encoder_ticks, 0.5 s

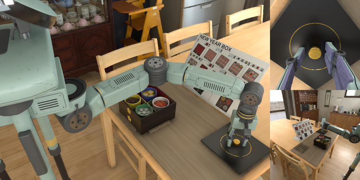R joints -17 98 96 68 81 88 72, 837 -182 751, 0 0 -100, -84 54 0, 46. Torso joints 543. Base. Camera 241 -670 1523, 25 76 -60, 94 -34 -3
1853,3159,3136,2819,2969,3044,2871,46,543,0,0,2048

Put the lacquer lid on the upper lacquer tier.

1854,3157,3137,2819,2970,3043,2871,0,543,0,0,2048
